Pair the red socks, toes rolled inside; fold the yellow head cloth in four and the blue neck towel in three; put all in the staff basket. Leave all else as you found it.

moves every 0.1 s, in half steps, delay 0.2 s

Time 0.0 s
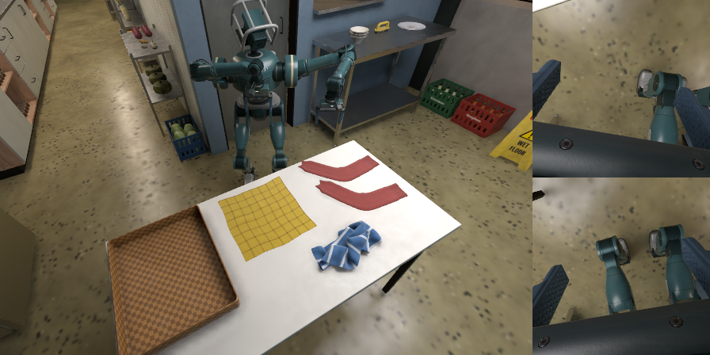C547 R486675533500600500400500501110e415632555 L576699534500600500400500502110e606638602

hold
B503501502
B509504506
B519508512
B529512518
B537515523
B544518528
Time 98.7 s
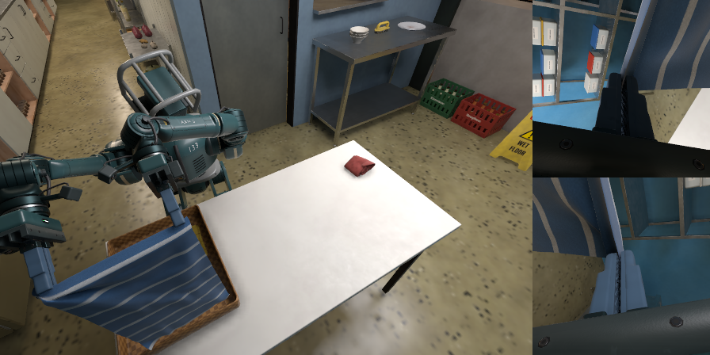C547 R407606289544545423522411460003e332619373 L454604317544546423478589540003e471613413

hold
hold
hold
hold
hold
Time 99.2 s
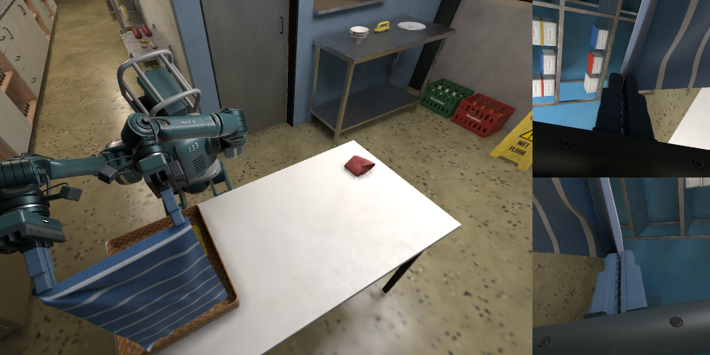C547 R407606289544545423522411460003e332619373 L454604317544546423478589540003e471613413

hold
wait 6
R497526500499502502500 L500532503498500499500
R496554505 L498564506500500500500
R488564523509500504500 L490570523508500506500
R473558545520500510500 L476562545519500512500e524502505
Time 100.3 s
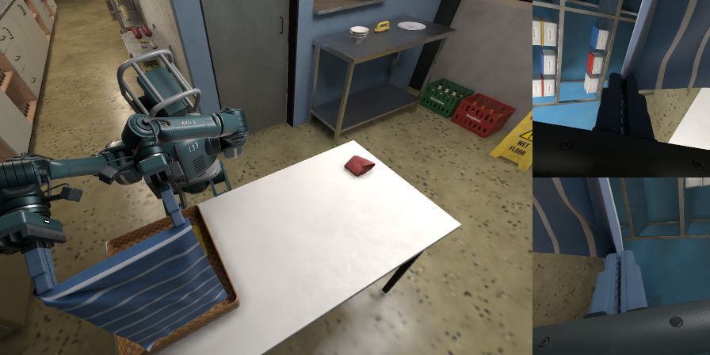C547 R406608289543545422522411461003e331619373 L454607317543545422478589540003e474614413

R465552563526500515500 L465552563526500515500e511496508
R461552571530500517500 L461550571531500516500e506496505
R460552573531500516500 L461550571529500514500
R460550573529500514500 L459550571526500515500
R462550574526500515500 L459550571525500514500
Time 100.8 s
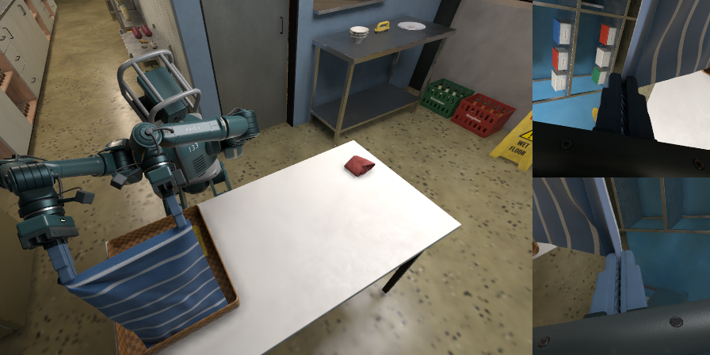C547 R399624302538562431531421446003e321622376 L447624330538562432469578555003e480615414

R462550574523500512500e466504522 L460550570523500512500e506500502
R462552574522500511500 L460550570522500511500e503488512
R464554568522500511500 L463552565520500510500e503492510
R481564538522500511500 L478562536520500510500e509512492
R499574504520500510500 L500574500520500510500e515530476
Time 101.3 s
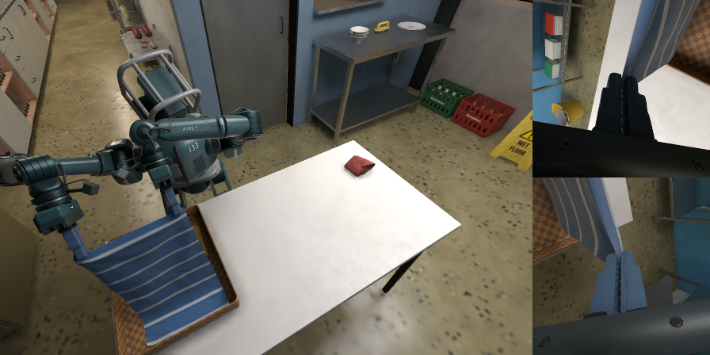C547 R388638321529580447539439431003e310624381 L436638349529580447461560570003e483614415

R516574472516500509500 L519572469516500509500
R526564452512500507500 L527564450512500507500
R531558443510500507500 L531558443511500506500
R532556441508500506500 L533556440509500504500
R532556441508500503500 L535556441508500503500
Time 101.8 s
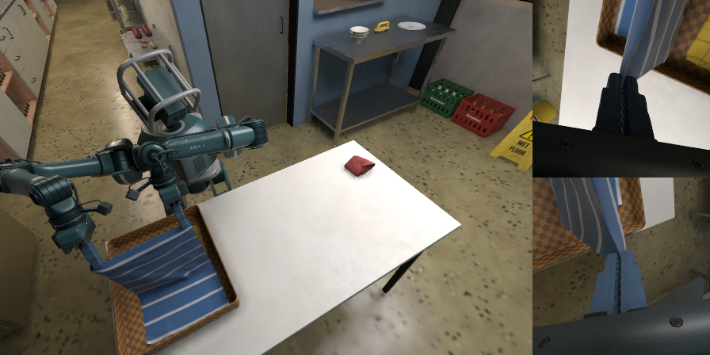C547 R389656320522589461544455422003e313627376 L437656348522589460456545578003e487622410

R532556441508500503500 L533556443508500503500
R530554440505500504500 L533556440506500505500e494534481
R531552439504500505500 L536554439505500504500
R533552440505500504500 L535552441505500504500
R529556444505500504500 L531556446506500502500
